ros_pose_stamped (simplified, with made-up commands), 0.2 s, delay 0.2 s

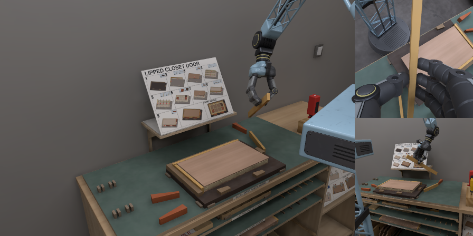R 557 -312 1151, -26 46 -85, 78 62 10, 6, tips 0 -18 175, 30 11 177, 0 11 177, -30 11 177. Base. Camera -25 807 1610, 64 -65 -40, -72 -69 -5
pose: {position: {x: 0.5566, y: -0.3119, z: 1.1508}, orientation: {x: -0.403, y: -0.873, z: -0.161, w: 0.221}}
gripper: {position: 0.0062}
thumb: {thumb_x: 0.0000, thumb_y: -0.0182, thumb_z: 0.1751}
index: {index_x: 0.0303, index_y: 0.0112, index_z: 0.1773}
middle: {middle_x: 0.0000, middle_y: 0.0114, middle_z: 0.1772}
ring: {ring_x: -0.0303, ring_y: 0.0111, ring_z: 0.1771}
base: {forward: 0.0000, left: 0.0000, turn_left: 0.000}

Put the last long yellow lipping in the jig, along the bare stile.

pose: {position: {x: 0.5615, y: -0.2600, z: 1.1187}, orientation: {x: -0.492, y: -0.836, z: -0.208, w: 0.123}}
gripper: {position: 0.0000}
thumb: {thumb_x: 0.0000, thumb_y: 0.0011, thumb_z: 0.1668}
index: {index_x: 0.0303, index_y: 0.0013, index_z: 0.1731}
middle: {middle_x: 0.0000, middle_y: 0.0007, middle_z: 0.1725}
ring: {ring_x: -0.0303, ring_y: -0.0034, ring_z: 0.1705}
base: {forward: 0.0001, left: 0.0000, turn_left: 0.000}
